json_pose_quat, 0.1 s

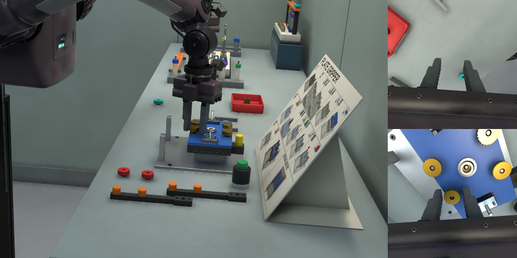R 491 -75 82, 0 0 -100, 93 -36 0, 33. L 441 304 182, 0 0 -100, -74 -67 0, 36. Base. Camera 653 -1411 525, -12 94 -32, 99 14 6
{"right": {"position": [0.491, -0.075, 0.082], "rotation": [0.001, 0.823, 0.568, 0.001], "gripper": 0.033}, "left": {"position": [0.441, 0.304, 0.182], "rotation": [0.000, -0.915, 0.403, 0.000], "gripper": 0.036}, "base": [0.000, 0.000, 0.000]}

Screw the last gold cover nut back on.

{"right": {"position": [0.490, -0.075, 0.082], "rotation": [0.001, 0.665, 0.747, 0.000]}}
